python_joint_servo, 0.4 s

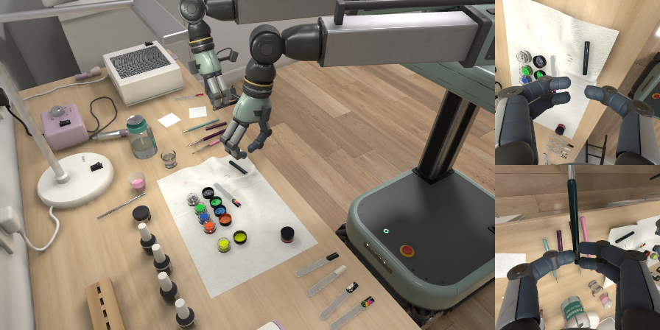R joints 21 91 256 22 -98 -106, 683 -317 67, 1 39 -92, 5 92 39, 3, tips 0 -12 130, 12 9 131, -12 9 131. L joints -27 91 248 -10 -79 40, 712 -125 66, 27 4 -96, -94 -21 -28, 17, tips 0 18 130, 12 -17 131, -12 -17 131. Torso joints 535. Camera 969 418 602, -31 -65 -69, -87 48 -6
right.servo_j([0.365, 1.583, 0.256, 0.379, -1.716, -1.857])
right.gripper.move(0.003)
right.move_thumb(0.000, -0.012, 0.130)
right.move_index(0.012, 0.009, 0.131)
right.move_middle(-0.012, 0.009, 0.131)
left.servo_j([-0.473, 1.597, 0.248, -0.166, -1.371, 0.706])
left.gripper.move(0.017)
left.move_thumb(0.000, 0.018, 0.130)
left.move_index(0.012, -0.017, 0.131)
left.move_middle(-0.012, -0.017, 0.131)
torso.move(0.535)

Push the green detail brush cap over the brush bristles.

right.servo_j([0.386, 1.580, 0.256, 0.393, -1.733, -1.920])
right.gripper.move(0.000)
right.move_thumb(0.000, -0.008, 0.128)
right.move_index(0.012, 0.005, 0.129)
right.move_middle(-0.012, 0.006, 0.129)
left.servo_j([-0.500, 1.546, 0.274, -0.171, -1.358, 0.751])
left.move_thumb(0.000, 0.017, 0.129)
left.move_index(0.012, -0.016, 0.131)
